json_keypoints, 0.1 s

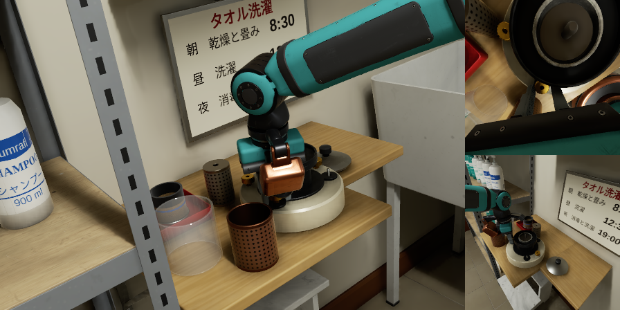R 665 140 75, 11 -7 -99, -53 -85 0, 31. Camera 59 667 518, 74 -54 -40, -64 -75 -16
{"arm": {"points": [651.6, 149.4, 193.9, 678.8, 162.0, 75.0, 651.7, 118.9, 75.1]}}

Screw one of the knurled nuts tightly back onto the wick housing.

{"arm": {"points": [649.4, 143.9, 193.7, 672.3, 163.0, 74.8, 657.4, 114.5, 74.9]}}
